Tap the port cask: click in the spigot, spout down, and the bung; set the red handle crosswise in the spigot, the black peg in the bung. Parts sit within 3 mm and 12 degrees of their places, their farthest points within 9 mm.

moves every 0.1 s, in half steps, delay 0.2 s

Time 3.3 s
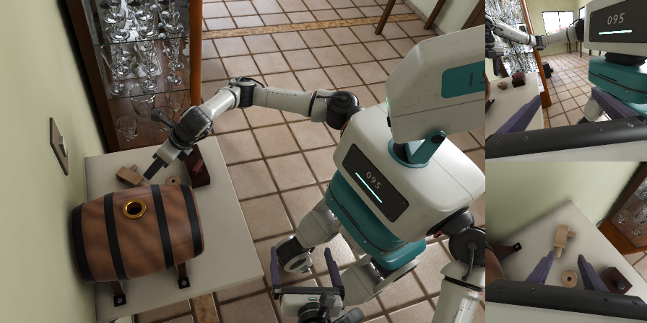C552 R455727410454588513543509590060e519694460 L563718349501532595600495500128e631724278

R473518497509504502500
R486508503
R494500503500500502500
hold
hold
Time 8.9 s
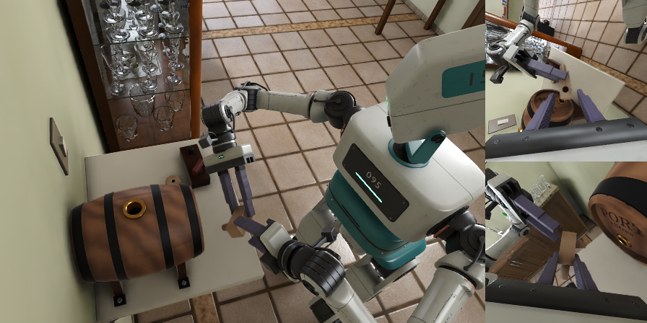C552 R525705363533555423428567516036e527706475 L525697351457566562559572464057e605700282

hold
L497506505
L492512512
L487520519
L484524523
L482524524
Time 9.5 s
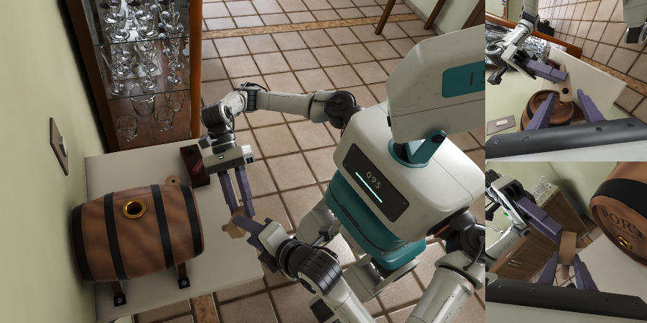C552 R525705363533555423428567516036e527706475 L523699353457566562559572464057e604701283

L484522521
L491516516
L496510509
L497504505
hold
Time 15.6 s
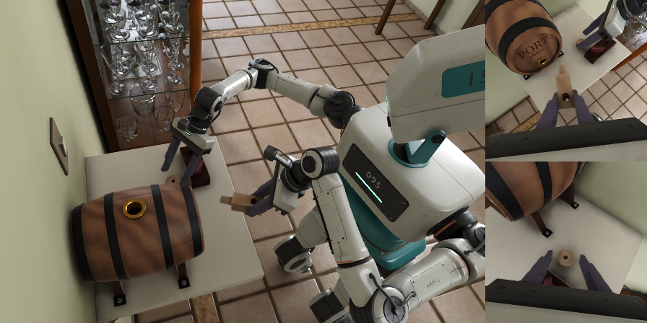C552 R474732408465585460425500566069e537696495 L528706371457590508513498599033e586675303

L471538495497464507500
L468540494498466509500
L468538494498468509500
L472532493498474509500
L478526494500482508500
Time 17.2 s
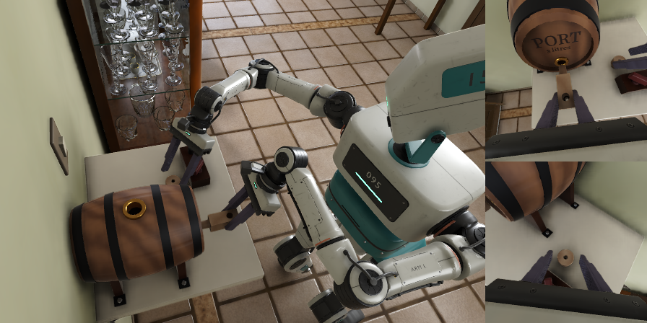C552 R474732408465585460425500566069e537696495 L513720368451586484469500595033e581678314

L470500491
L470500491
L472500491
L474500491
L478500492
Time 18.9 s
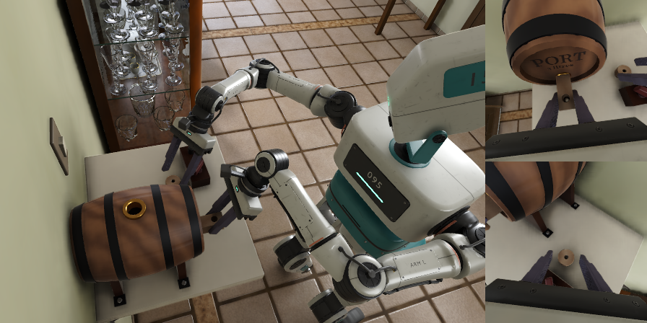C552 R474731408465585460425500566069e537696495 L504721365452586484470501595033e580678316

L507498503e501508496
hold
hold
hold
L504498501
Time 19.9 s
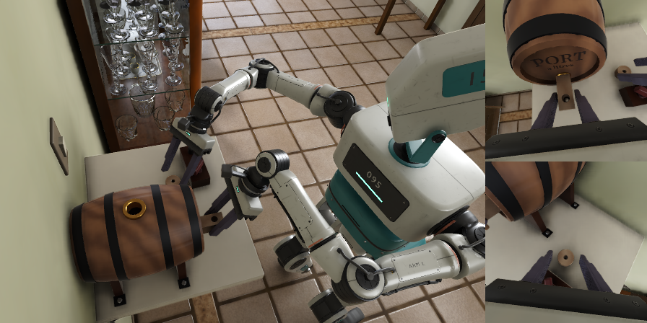C552 R474732408465585460425500566069e537695495 L504721365451586484470500595058e580679316

R500506498 L506488501
R499512496500502500500 L513478504
R497518494 L523464506500500502500
R497522494500502502500 L531454504500502502500
R497518496 L539452493503506504500
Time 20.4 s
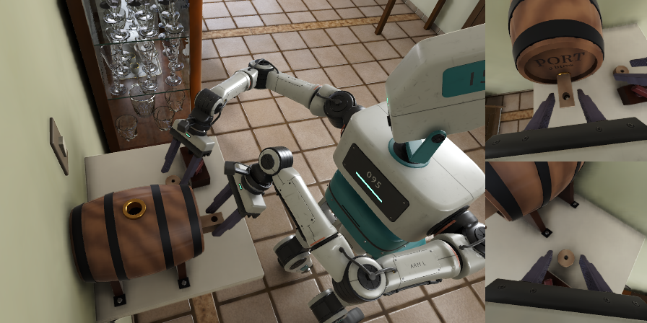C552 R473734408465585461426500567069e537696495 L507716366451586484470500595058e580676315

R498512498500502500460 L549458480507512505500
R498506498500502500460 L555470459507518507500
R500502498500500500460 L559482444507520507500
R502500498500500500460 L560496432505522503500
R500500500500500500460 L561506423500520498500
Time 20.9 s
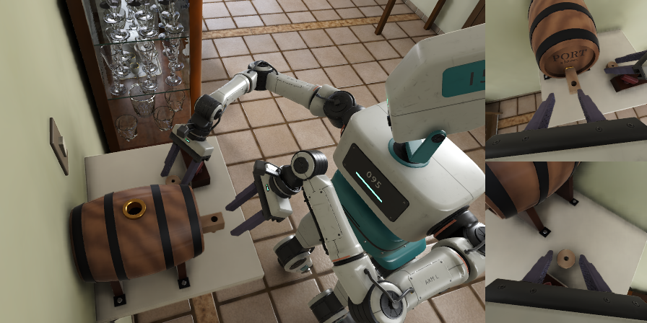C552 R473737407464585461427500568045e537697494 L520706358444583495482494598058e589676298

R500500500500500500490 L558512418497518494500
R500498500500500500490 L555514416495514493500
R500498500500500500490 L554512420492510491500
L551508427492508491500
L541504445495506493500
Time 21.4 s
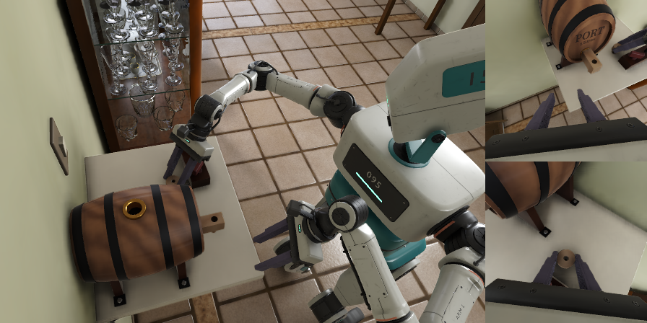C552 R473737407464585461427500568043e537697494 L536708336447585501497497600058e608682277

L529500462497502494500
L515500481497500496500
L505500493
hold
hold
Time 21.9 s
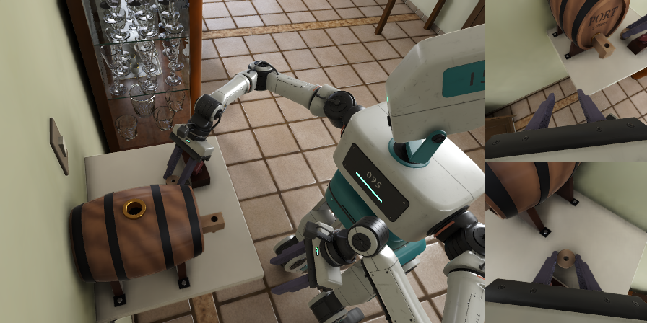C552 R473737407464585461427500568043e537697494 L543708327450587500500500600058e616682272

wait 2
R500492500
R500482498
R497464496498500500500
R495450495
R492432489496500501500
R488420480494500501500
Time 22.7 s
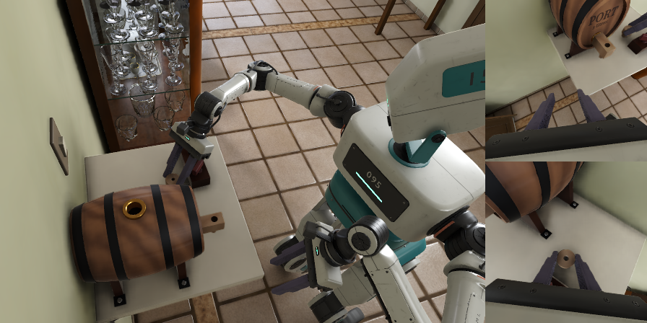C552 R472731407464584461427500568044e536696493 L543708327450587500500500600058e616682272

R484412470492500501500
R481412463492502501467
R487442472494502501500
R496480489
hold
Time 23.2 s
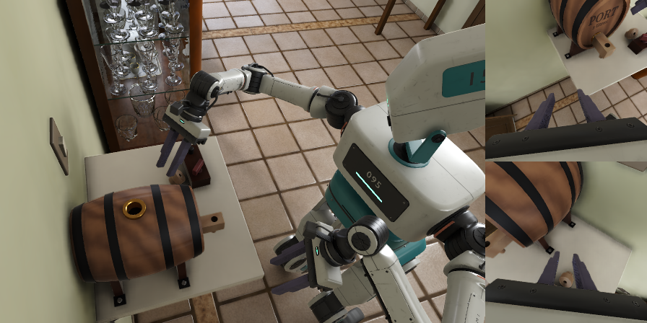C552 R469709399463582456427504568033e528693483 L543708327450587500500500600058e616682272

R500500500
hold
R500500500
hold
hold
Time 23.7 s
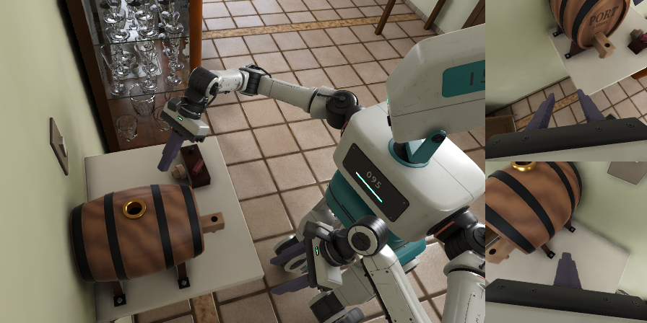C552 R468708399463581455427504568000e528693483 L543708327450587500500500600058e616682272

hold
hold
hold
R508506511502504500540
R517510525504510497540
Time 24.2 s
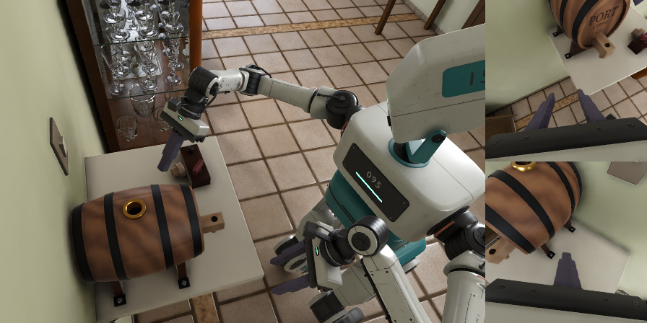C552 R468708399463581455427504568000e528693483 L543708327450587500500500600058e616682272

R526516542504516497540
R534522552506520497540
R540526562505524495540
R543528565507524495527
R543526563507524495500
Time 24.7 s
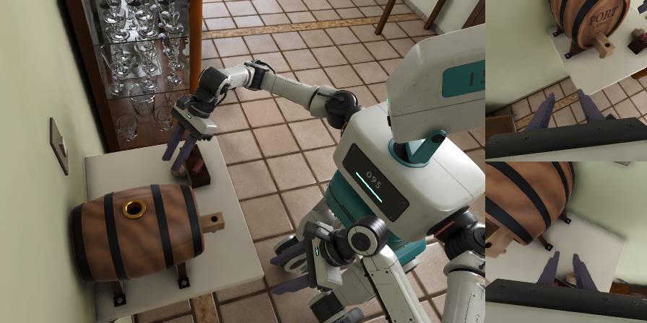C552 R475712409459583464437503578052e535692493 L543708327450587500500500600058e616682272

R539524556505522495500
R531518543506516497500
R520512531504512497500
R511508516
hold
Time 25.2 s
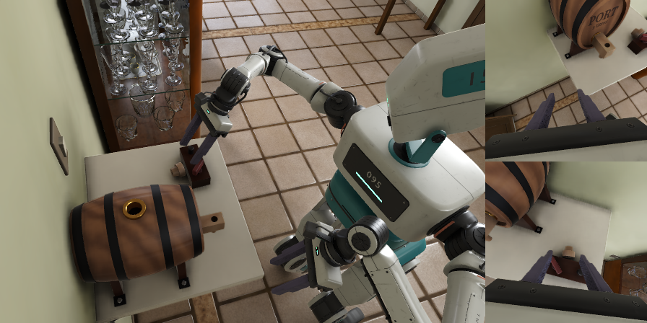C552 R485718424455586477454500589069e545686504 L543708327450587500500500600058e616682272

R500500500
hold
hold
hold
R491508498503500495489
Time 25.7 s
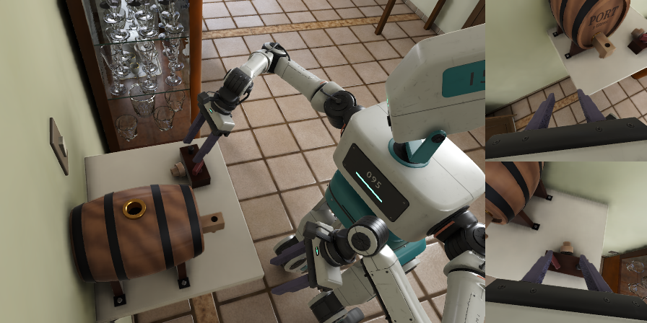C552 R486719425456587477455500589069e546686505 L543708327450587500500500600058e616682272

R482516493504502491500
R471526487506502489500
R465534486508502486500
R465542486508502486500
R469544488506502489500
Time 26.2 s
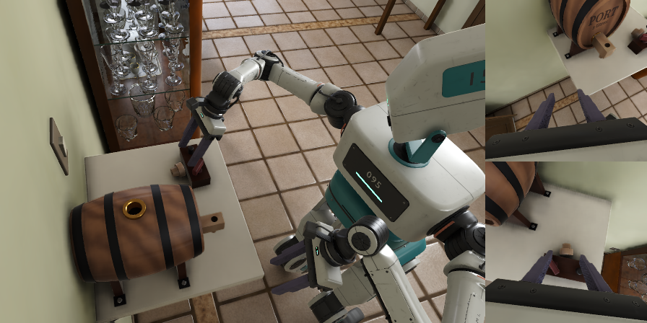C552 R480725423463591482456500590058e538692496 L543708327450587500500500600058e616682272

R478546492505500493500
R487544494
R493540497
R494532499
R496522499
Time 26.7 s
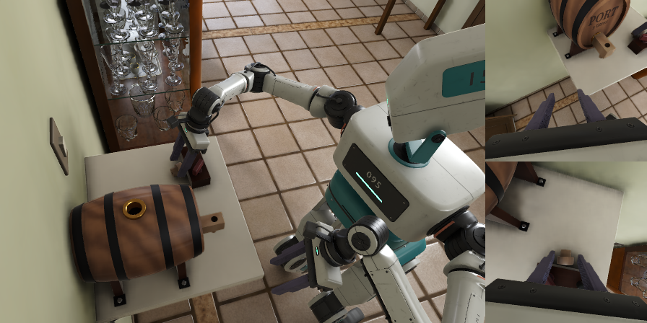C552 R475737420469594485456500590058e534697491 L543708327450587500500500600058e616682272

R498512498500500500460
R500506498500500500460
R500504500500500500460
hold
R500500500500500500460
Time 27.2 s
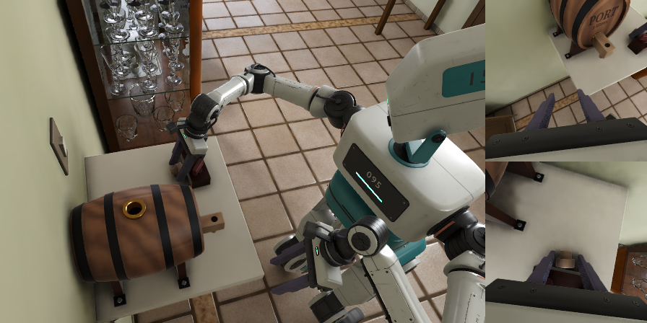C552 R474740420469594485456500590047e534698491 L543708327450587500500500600058e616682272

R500500500500500500490
R500500500500500500490
R500500500500500500490
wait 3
R491498496
R482498491
R473498487
R469498486
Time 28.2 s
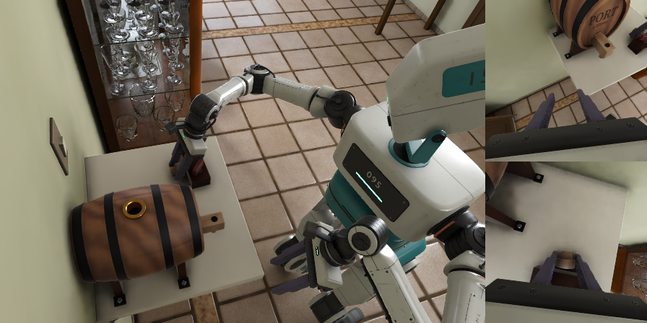C552 R472740419469594485456500590045e533698489 L543708327450587500500500600058e616682272

R470500483
R473502487
R478500490
R484500493500500500514
R491500496
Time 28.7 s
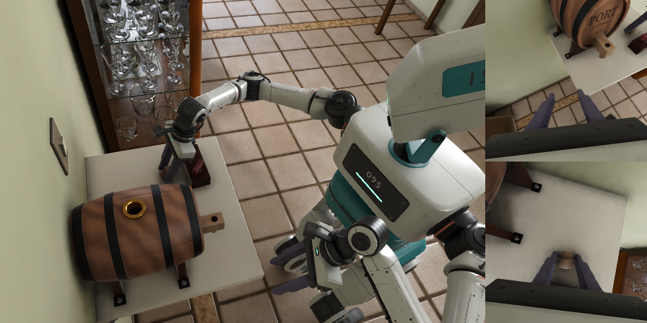C552 R465740416469594485456500590045e529700482 L543708327450587500500500600058e616682272

R495500497
R498500500
hold
hold
hold
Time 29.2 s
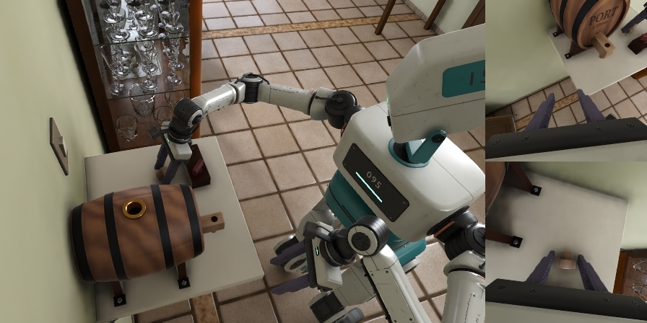C552 R463740415469594485456500590059e529700481 L543708327450587500500500600058e616682272

R503500504497500507500
R509502504494500513500
R513502506490500520500
R516500507486500525500
R516498507488500523500
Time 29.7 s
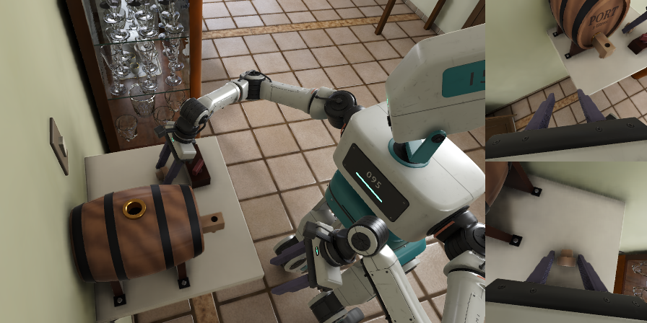C552 R465740416461590481457500590059e533700488 L543708327450587500500500600058e616682272

R513500504493498516500
R506500501495498507500
hold
R500500500500500500500
R500500500500500500460
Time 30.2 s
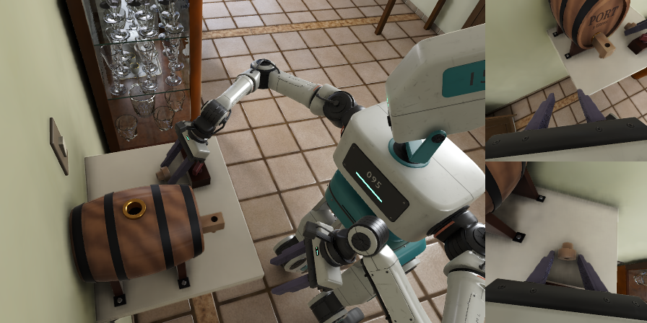C552 R468740417450583475456500590059e540697497 L543708327450587500500500600058e616682272

R500500500500500500460
R500500502500500500460
hold
R500500500
R500500498500500500490
R500500500500500500490
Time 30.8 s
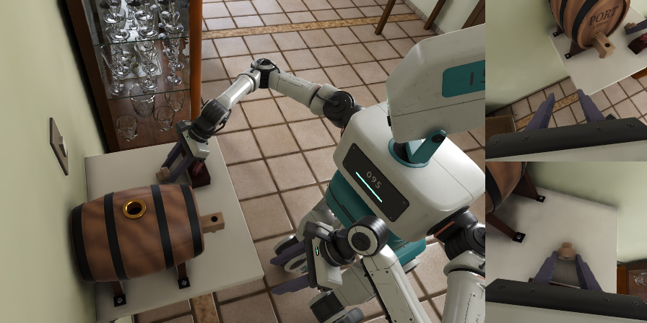C552 R468740417450583475456500590045e540697497 L543708327450587500500500600058e616682272

R500500500500500500490
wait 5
R500492500
R500480500
R500468498498502498500
R499462496495506495500
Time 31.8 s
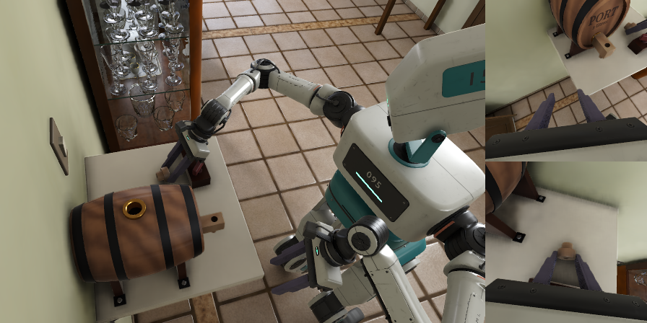C552 R468739417450583475456500590044e540696497 L543708327450587500500500600058e616682272

R499460492490510490500
R498458488485514487500
R497462486481518483500
R497464482478522482500
R496464478478524482500
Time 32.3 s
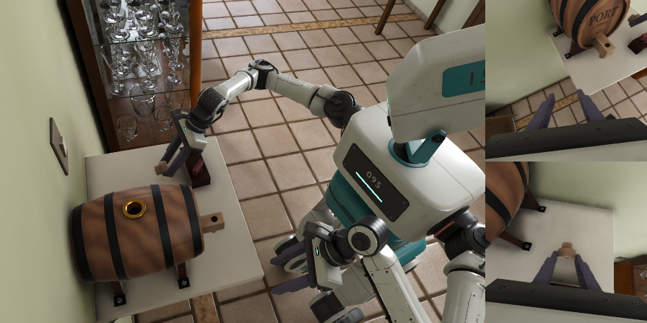C552 R467728415455585472465512593044e536696493 L543708327450587500500500600058e616682272

R497460476478522482500
R497458474478522480500
R497458472478522480500
R496456470478522480500
R496454468480522479500
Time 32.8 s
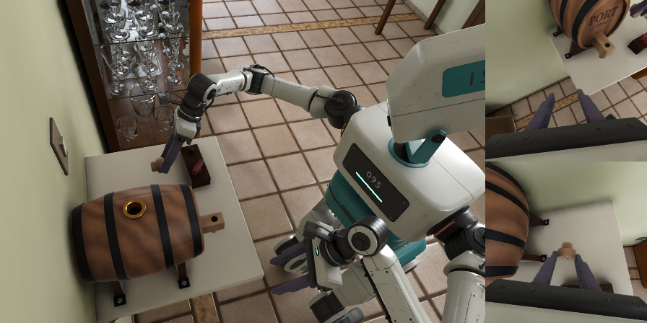C552 R467718409464585462490537593044e530696485 L543708327450587500500500600058e616682272

R495452464480522479500
R495452462480524479500
R497450462479522477500
R497448462479522477500
R494448460480522479500
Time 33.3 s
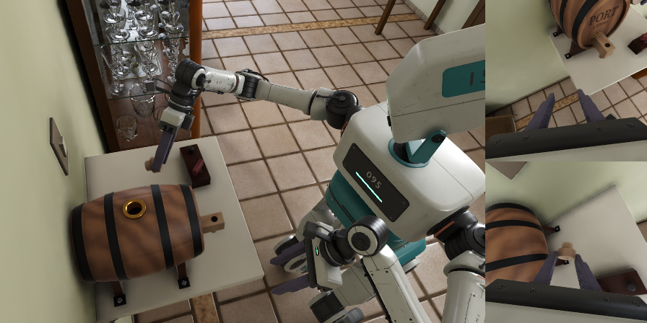C552 R465705399472584453519553583044e524694474 L543708327450587500500500600058e616682272

R496448456480522479500
R495448454479522477500
R495450454479522477500
R496452456481522477500
R495452454481522477500
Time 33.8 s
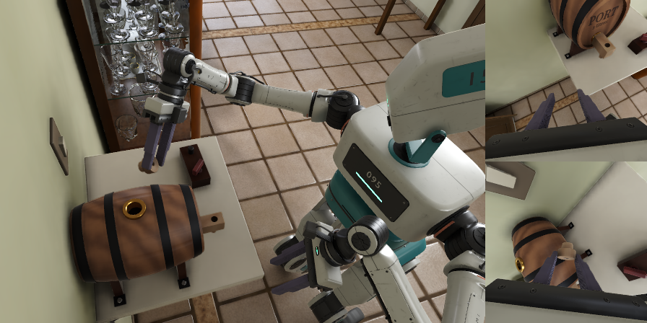C552 R464690387479579442547560565044e519688462 L543708327450587500500500600058e616682272

R495452454481522477500
R495454454483522475500
R495456454483522475500
R495460452483522475500
R495464454483522475500
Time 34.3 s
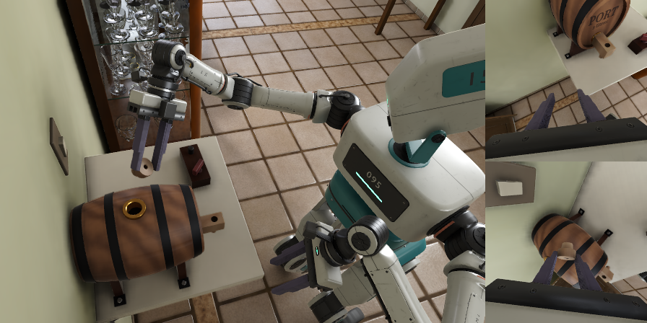C552 R463677375484573433572554542044e517680450 L543708327450587500500500600058e616682272

R496466456483522475500
R496470458483522475500
R498476460485522474500
R499482462485522474500
R497486462485520472500
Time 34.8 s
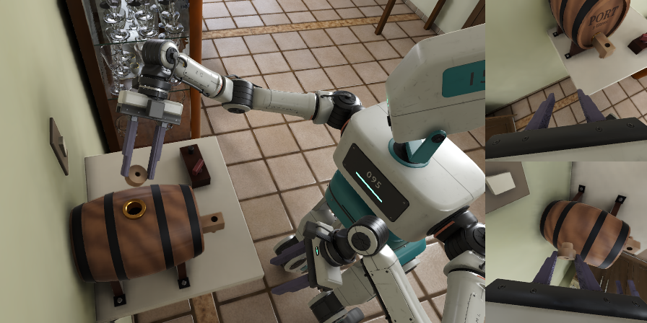C552 R462668362487565425591538517044e517675442 L543708327450587500500500600058e616682272

R498494466487520472500
R498498470489520472500
R499504474489518474500
R499508476489516476500
R499508484492514479500
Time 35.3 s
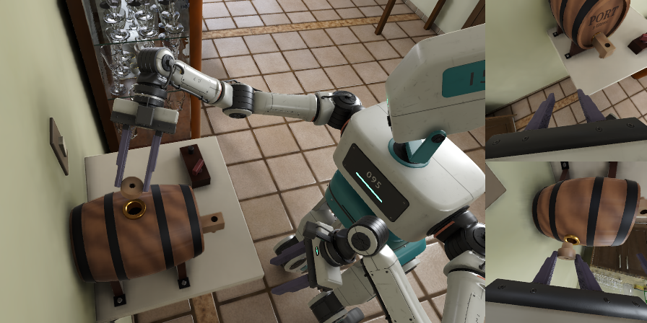C552 R462666353488559420599513495044e518676437 L543708327450587500500500600058e616682272

R500506490493510487500
R501504494497504494500
R500502498500500498500
R500498500
hold
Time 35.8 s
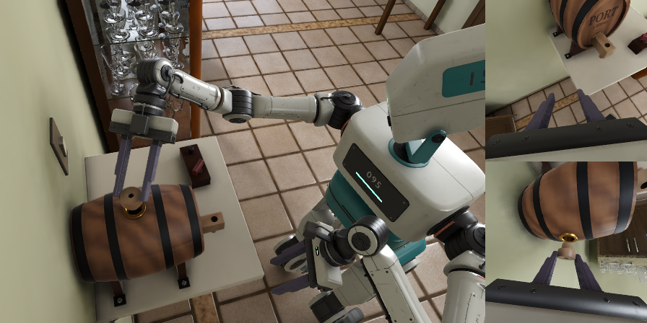C552 R462668349489556418599499486044e518678436 L543708327450587500500500600058e616682272

hold
hold
R500504500
R500508502500500498500
R500514502
R500518502
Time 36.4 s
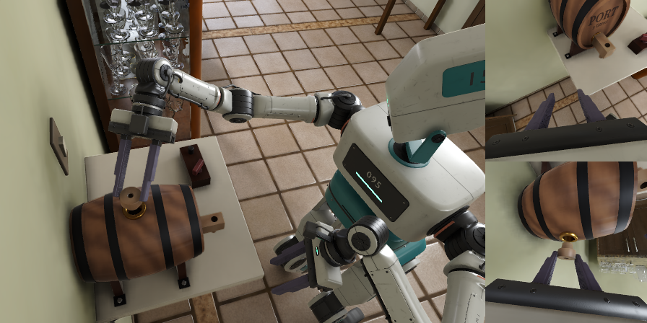C552 R462668349489556418599499486044e517679436 L543708327450587500500500600058e616682272

R500522500
R500524500
R500526500
R500528502
R500526502
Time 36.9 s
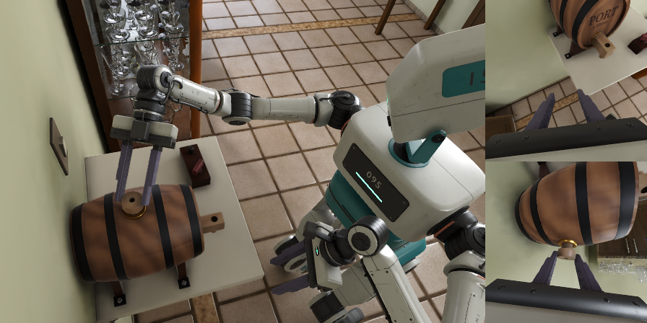C552 R462674350489556418599498486044e517684438 L543708327450587500500500600058e616682272

R500526500
R500530500504500497500
R500532502
R500534502
hold
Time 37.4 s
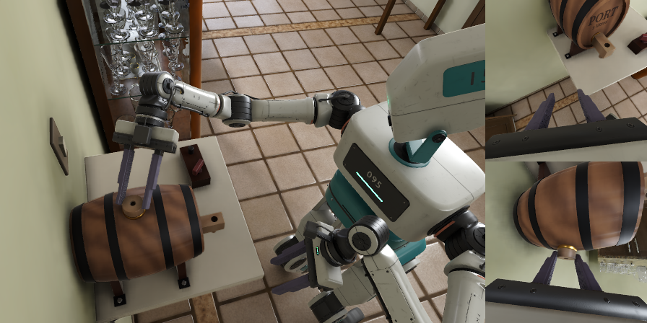C552 R462676350488553416599500486044e517687440 L543708327450587500500500600058e616682272

hold
hold
R500526500
R500522500
R500514500
R500506500
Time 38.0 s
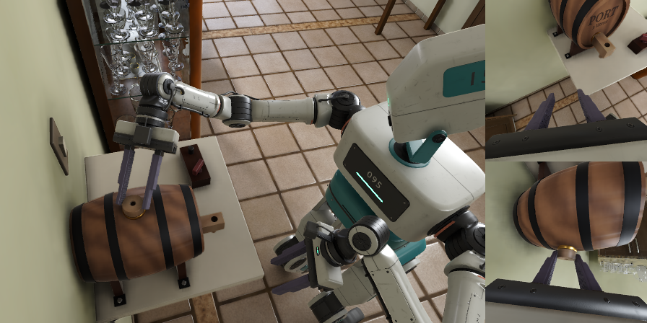C552 R462676350488553416599500486044e517687440 L543708327450587500500500600058e616682272

R500502500
R500498500
R500496500
hold
hold
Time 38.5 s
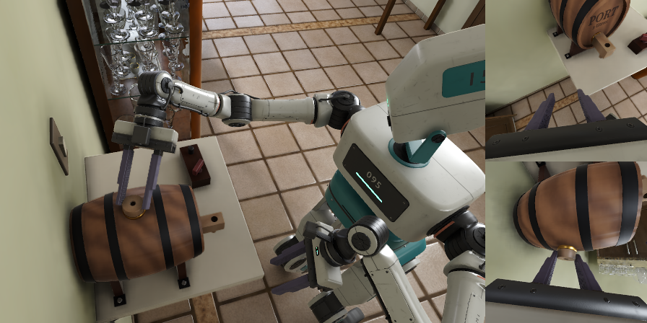C552 R462676350489556418599499486044e517685439 L543708327450587500500500600058e616682272

R500500500
R500504500500502498525
hold
hold
hold
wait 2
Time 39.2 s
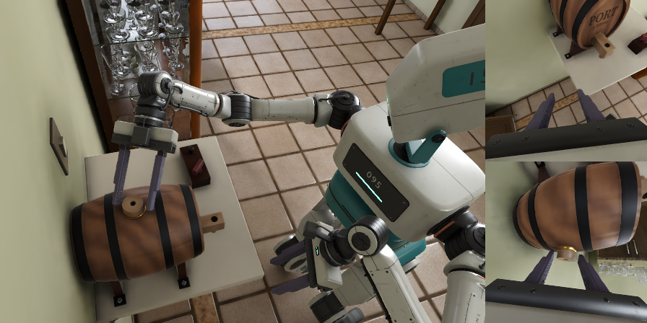C552 R462677350489556418599498486069e517685439 L543708327450587500500500600058e616682272

R500498502
R501488506
R502476512
R503466518502502502500
R502464522507502505505
R500468520512504510500
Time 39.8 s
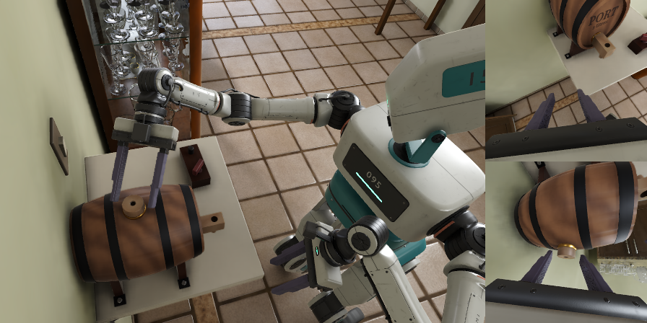C552 R462673352489556418599498485069e517682440 L543708327450587500500500600058e616682272

R499478516517506513500
R498488511523506516500
R498494509528508519500
R497498507530508521500
R495500507529508523500
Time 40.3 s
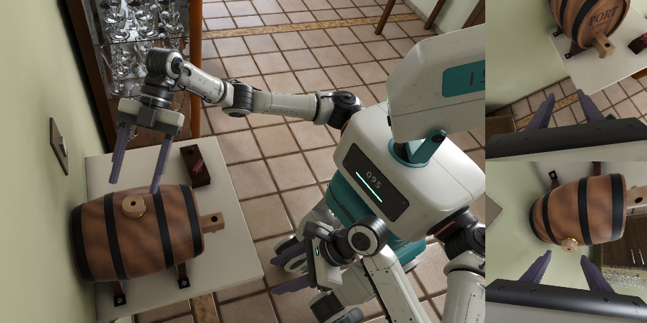C552 R462667356478566429597513482074e518673439 L543708327450587500500500600058e616682272

R496500509529508523500
R496500511530506521500
R496500511530506521500
R496500511530506521500
R496502511530504521500
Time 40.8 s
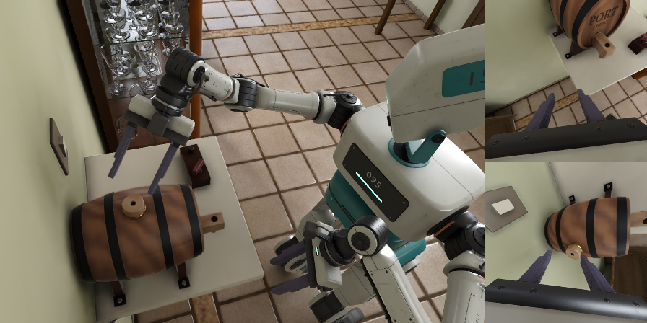C552 R461666359458577452591538482074e519667436 L543708327450587500500500600058e616682272

R496500513530502521500
R495502515530502521500
R495502515528500521500
R495506515530500521500
R495506517530498521500
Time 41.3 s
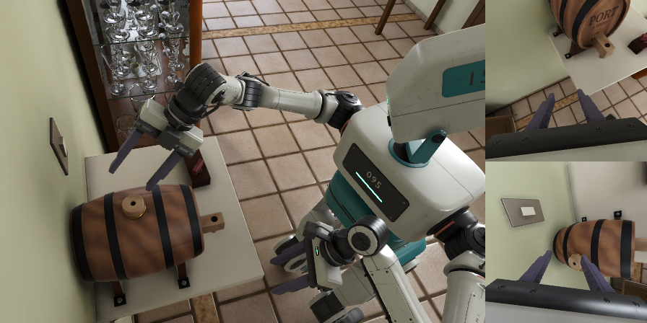C552 R459667362441577476580559494074e520663433 L543708327450587500500500600058e616682272

R497506519530496521500
R496508523528496521500
R496512521528494521500
R496514523530492521500
R497518527530490521500e496502533
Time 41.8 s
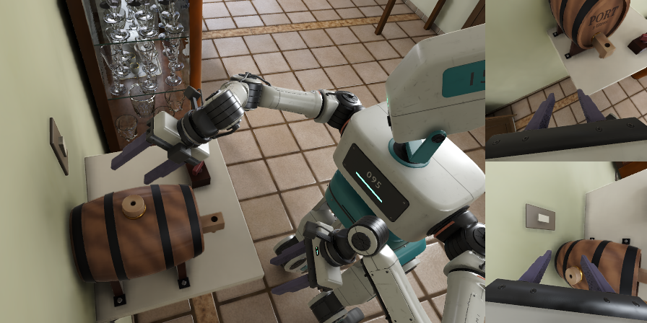C552 R458668367426567494566574515074e520663434 L543708327450587500500500600058e616682272

R499522529528488519500e496504544
R502526532528486517500
R504532534527484515500
R507538539529480511500
R511544545528478509500
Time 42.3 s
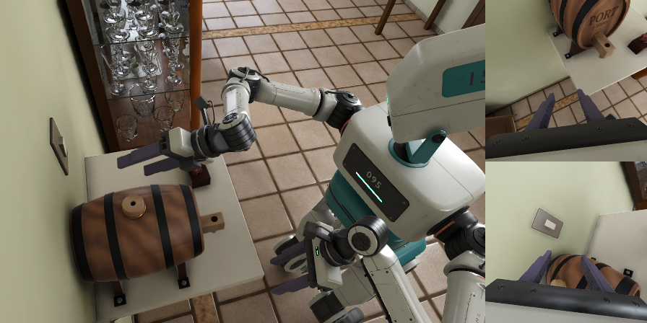C552 R458674375415552502548577543074e519667446 L543708327450587500500500600058e616682272

R516550550527478505500
R522556553526478499500
R531560555525478491500
R537562558524480485500
R541560557523484479500
